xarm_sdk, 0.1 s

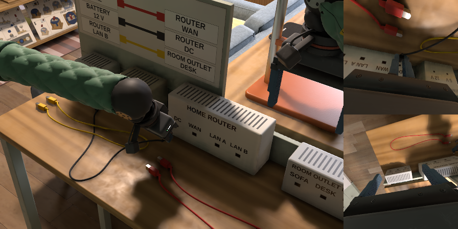R 673 -215 314, 0 0 -100, 0 100 0, 110. L 726 128 51, 55 0 -84, 0 100 1, 11. Base. Camera 89 -380 721, 64 49 -60, 62 -79 1
right.set_servo_cartesian([673.5, -214.7, 313.7, -180.0, -0.1, 180.0])
right.set_gripper_position(850)
left.set_servo_cartesian([725.5, 128.2, 51.4, 179.6, 33.2, 179.6])
left.set_gripper_position(82)
base.move(0.0, 0.0, 0.0)

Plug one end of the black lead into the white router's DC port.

right.set_servo_cartesian([673.6, -215.0, 313.6, -180.0, -0.2, 180.0])
left.set_servo_cartesian([745.5, 135.7, 50.8, 180.0, 33.4, 179.4])
left.set_gripper_position(3)
base.move(0.1, 0.0, 0.0)
